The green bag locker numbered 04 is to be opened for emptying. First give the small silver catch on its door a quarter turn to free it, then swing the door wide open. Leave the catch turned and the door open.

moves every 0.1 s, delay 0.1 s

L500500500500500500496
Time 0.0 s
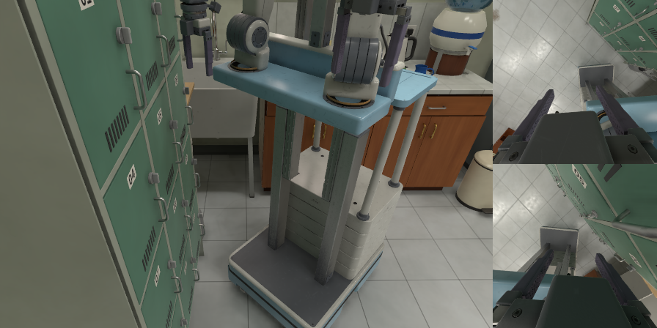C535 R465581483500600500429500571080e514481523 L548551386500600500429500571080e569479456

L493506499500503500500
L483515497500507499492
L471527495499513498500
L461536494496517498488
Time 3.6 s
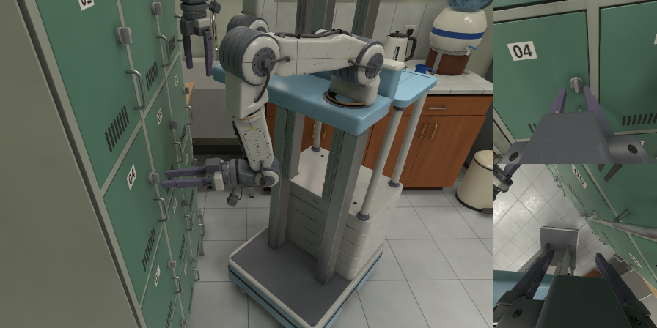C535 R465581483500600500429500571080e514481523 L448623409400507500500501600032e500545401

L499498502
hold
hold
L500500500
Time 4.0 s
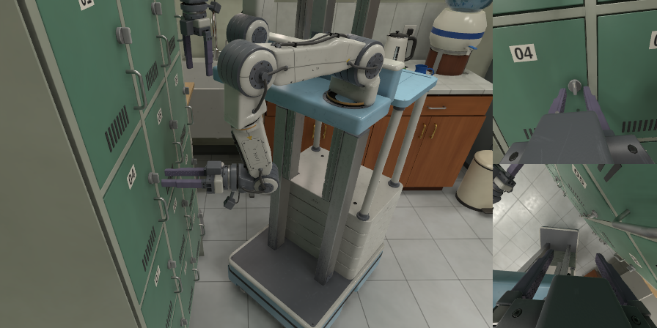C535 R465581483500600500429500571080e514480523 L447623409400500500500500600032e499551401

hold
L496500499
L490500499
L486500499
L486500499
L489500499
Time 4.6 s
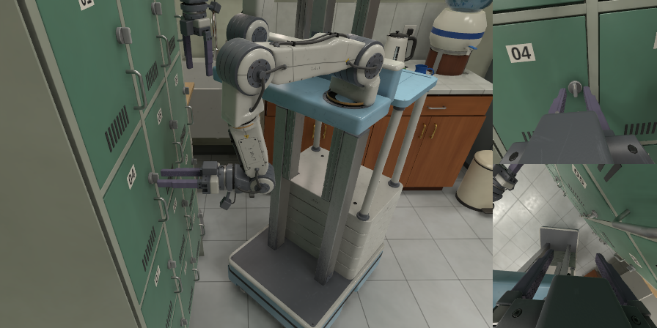C535 R465581483500600500429500571080e514480523 L444623409400500500500500600032e498550402

L492500500
L495500500
hold
hold
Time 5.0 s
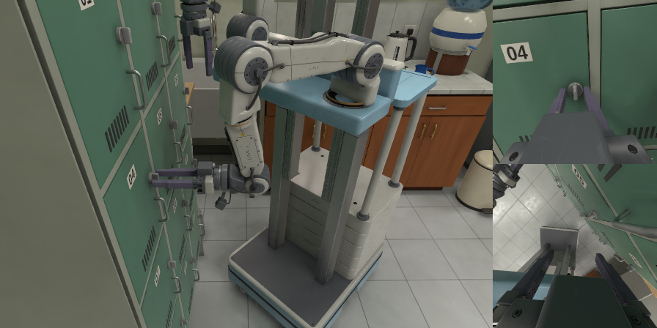C535 R465581483500600500429500571080e514480523 L442623409400500500500500600032e497550404

L500500500500499500468
hold
hold
hold
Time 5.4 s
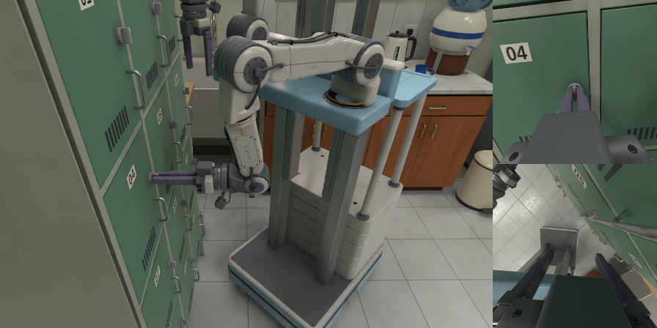C535 R465581483500600500429500571080e514480523 L442623409400500500500500600007e497550404

hold
L500500499487500499500
L500500499467500499500
L500500499447500499500
L500500499435500499500
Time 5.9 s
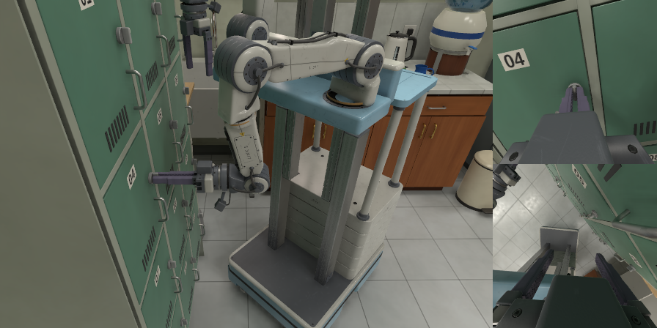C535 R465581483500600500429500571080e514480523 L442623409400500500500518598008e497550404

L500500499429500499500
L500500499427500499500
L500500499426499499500
L500499498427499499500
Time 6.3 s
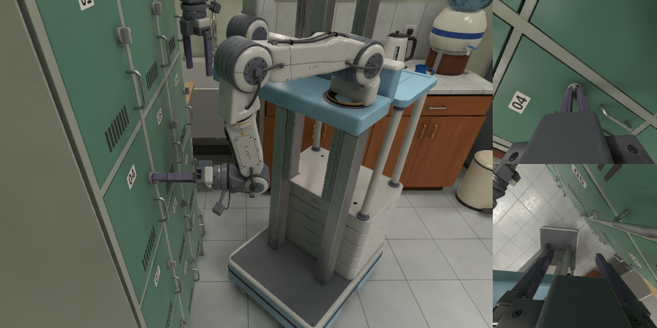C535 R465581483500600500429500571080e514480523 L442623409400500500500582558008e497550404

L501499498441499499500
L501499498462499499500
hold
hold
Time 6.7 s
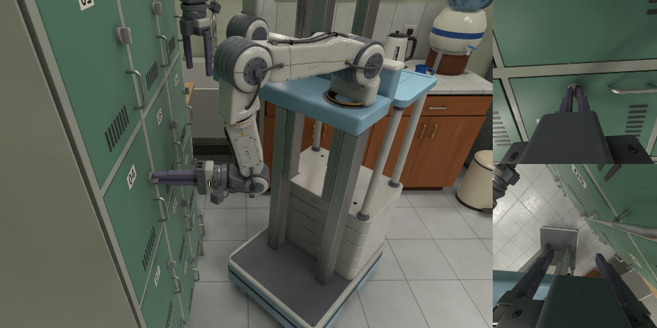C535 R465581483500600500429500571080e514481523 L442623410400500500500600502008e497550404

hold
hold
L500499498498500500525
L502500499
L514500499
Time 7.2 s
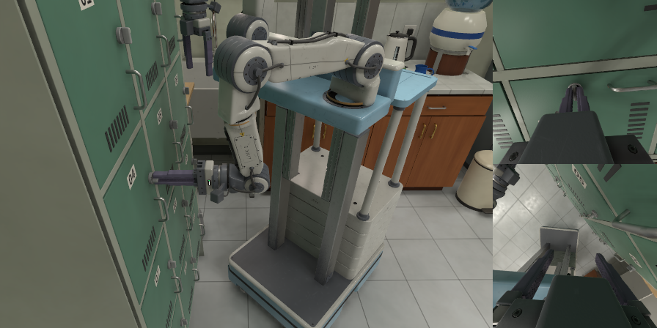C535 R465581483500600500429500571080e514480523 L442623409400500500500600499022e497550404

L525500501503500500500
L525500501522500500500
L515500500545500501500
L505500500562500501500
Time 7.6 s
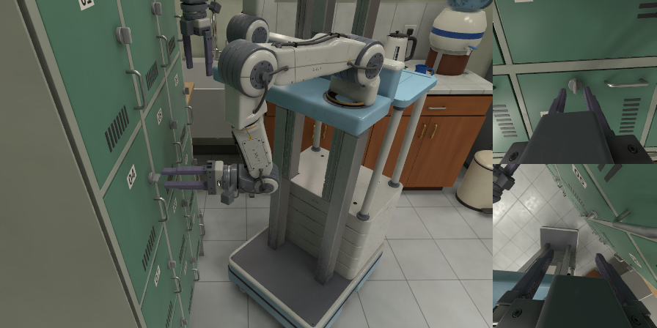C535 R465581483500600500429500571080e514480523 L448623409400500500500599510032e499551401

L501500500570500501500
L500500500572500501500
L501503500570500500500
L502520501555498496500
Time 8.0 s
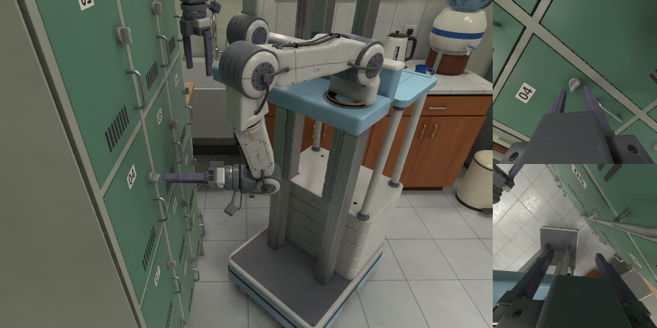C535 R465581483500600500429500571080e514480523 L449623409400500500500564577032e500551400

L505539501537497491500
L505550501523497487500
L503551501517497485500
L500543500516497485500
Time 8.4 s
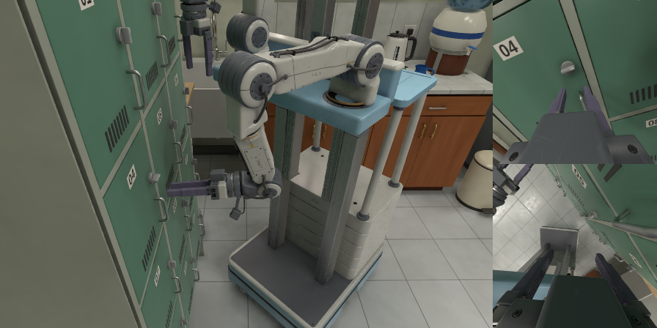C535 R465581483500600500429500571080e514481523 L450635409401510499502525597032e499556400

L497536501516497485500
L494526500516497485500
L490519501515497485500
L485512500510498489500
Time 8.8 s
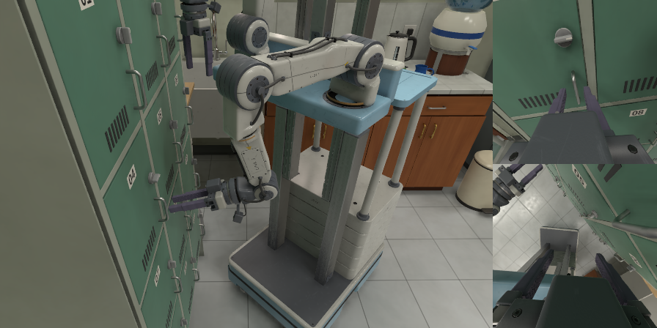C535 R465581483500600500429500571080e514480523 L449646410404527499501507600032e498558401

L482509501
L482507500502500498500
L485505500
L491503500
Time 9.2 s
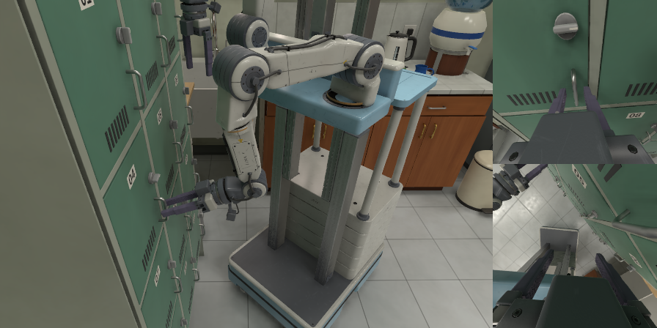C535 R465581483500600500429500571080e514480523 L443650410406534500500500600032e496554405

hold
hold
hold
L500500500500500500468
hold
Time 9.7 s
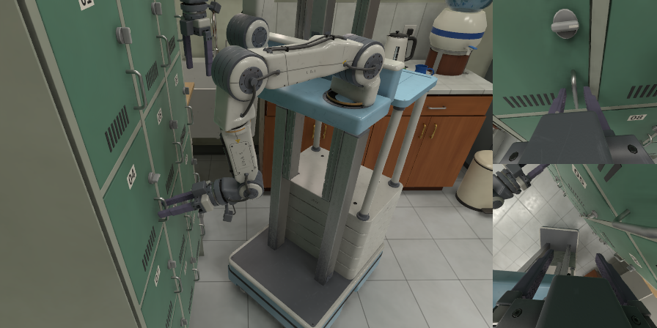C535 R465581483500600500429500571080e514480523 L442650410406534500500500600032e496555406

hold
hold
L501500499
L507500499
L516500497500501500500
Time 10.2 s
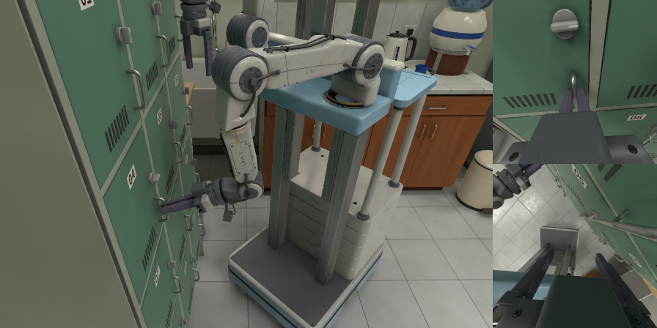C535 R465581483500600500429500571080e514480523 L442650410406534501501500600008e496555406

L529500494500502500500
L541500491500504500500
L550500485500504500500
L554500479500505500500
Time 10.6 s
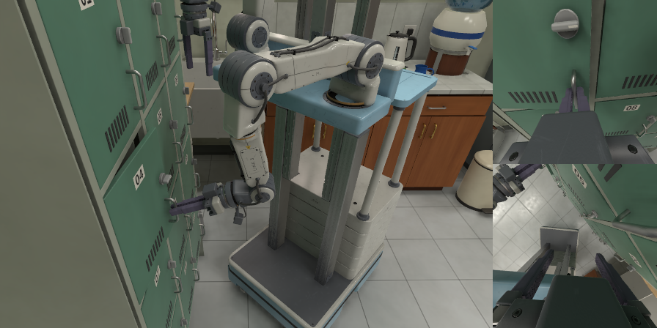C535 R465581483500600500429500571080e514480523 L451650408406534504504500600008e499556400

L558500471500505500500
L557500465500505500500
L554500459500505499500
L550500454500505499500
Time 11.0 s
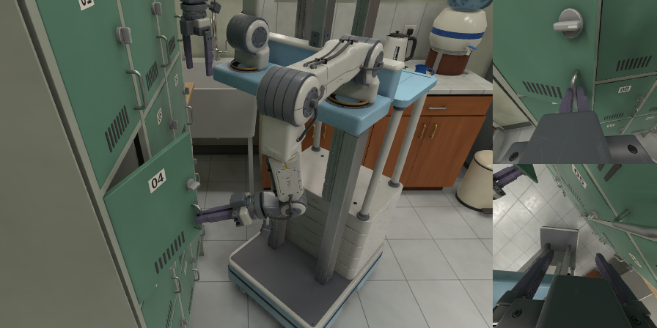C535 R465581483500600500429500571080e514480523 L469650400407534511512500599008e517557382

L545500449500505499500
L540500445500505500500
L534500442501505499500
L529500439501505499500
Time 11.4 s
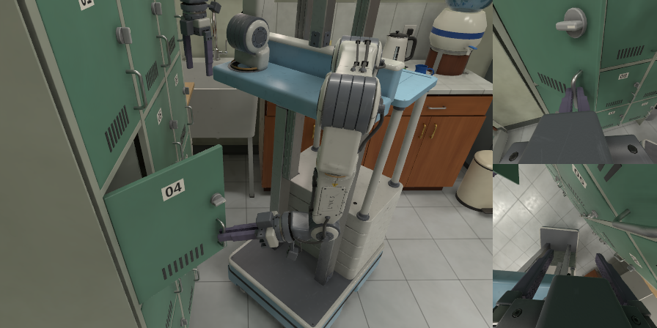C535 R465581483500600500429500571080e514480523 L482650387408534518519501598008e539555370

L523500436501505499500
L517500434501505499500
L510500434500505499500
L504500435500505499500
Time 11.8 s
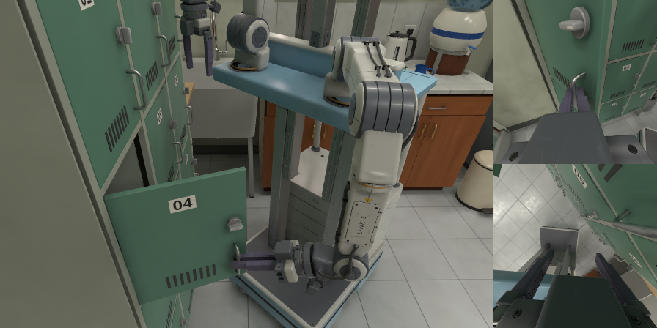C535 R465581483500600500429500571080e514481523 L492650364409534526527501596008e552557366

L499500440500504499500
L495500448501504499500
L494500459501503499500
L494500470
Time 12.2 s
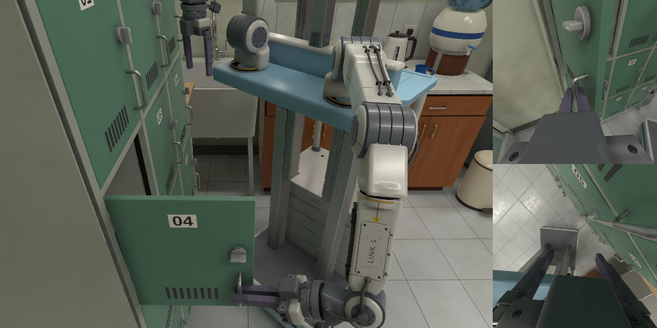C535 R465581483500600500429500571080e514481523 L492650345411534531533501594008e555566366

L496500482501501499500
hold
L499500497
hold
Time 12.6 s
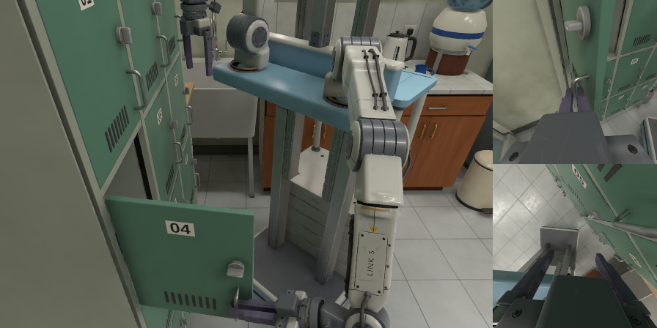C535 R465581483500600500429500571080e514480523 L491650339412534533535501594008e554573367

hold
hold
L500500500501499500510
L500500500501499500507
hold
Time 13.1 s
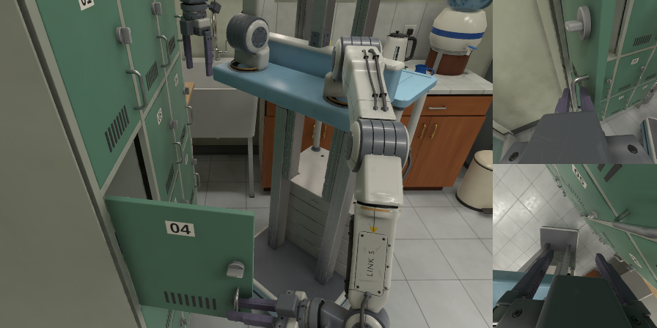C535 R465581483500600500429500571080e514480523 L490650339412534532535500594016e554574367

hold
L506497498
L516493494
L530488489
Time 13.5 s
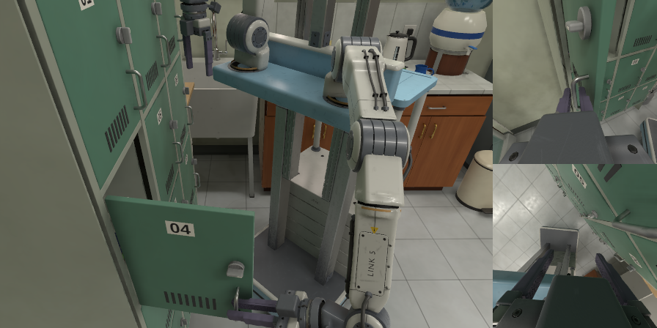C535 R465581483500600500429500571080e514480523 L491650338412534532534500594015e554574367

L544483484
L553479481
L556478481
L550481484500500500540
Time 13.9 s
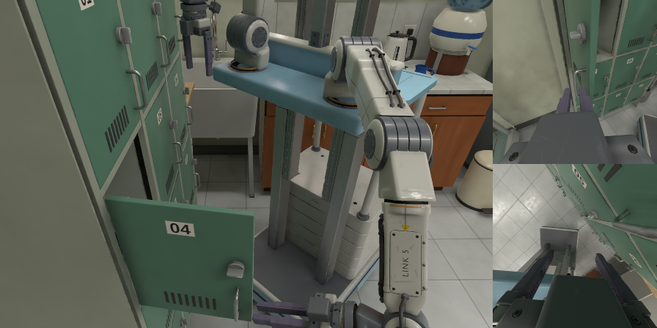C535 R465581483500600500429500571080e514480523 L505644333412534532534500594015e562572365

L539485487500500500540
L525490492500501500540
L513495496500501500522
hold
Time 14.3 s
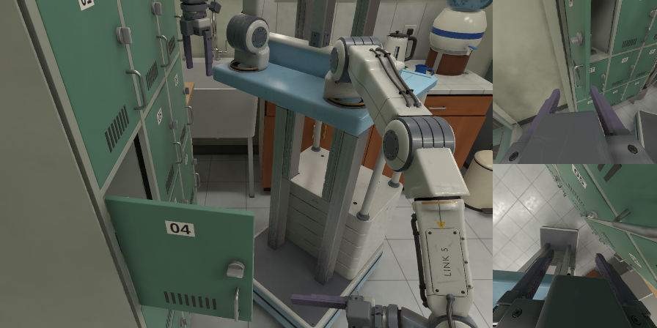C535 R465581483500600500429500571080e514480523 L517640329412534532534500594057e571572365

hold
hold
hold
hold
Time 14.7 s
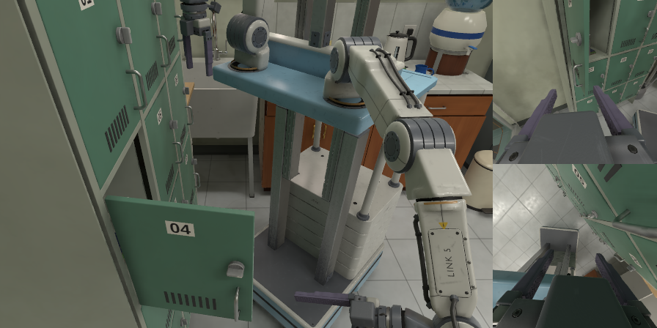C535 R465581483500600500429500571080e514480523 L518639329412534533535500594070e571572366

hold
hold
hold
hold
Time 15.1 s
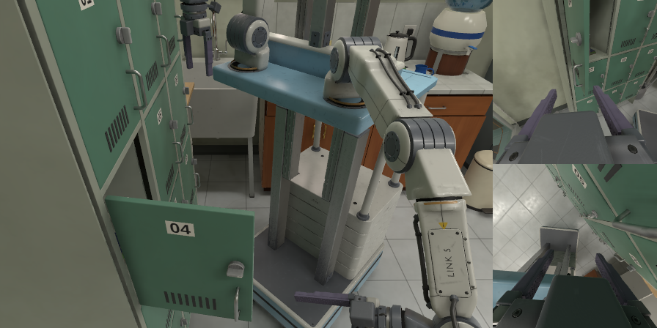C535 R465581483500600500429500571080e514480523 L518639329412534533535500594070e571572366

hold
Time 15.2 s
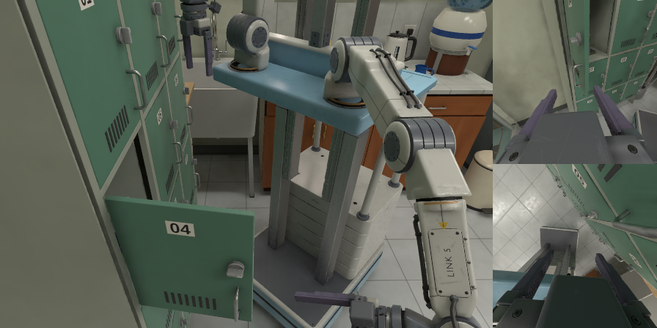C535 R465581483500600500429500571080e514480523 L518639329412534533535500594070e571572366

hold
hold
hold
hold
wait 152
done
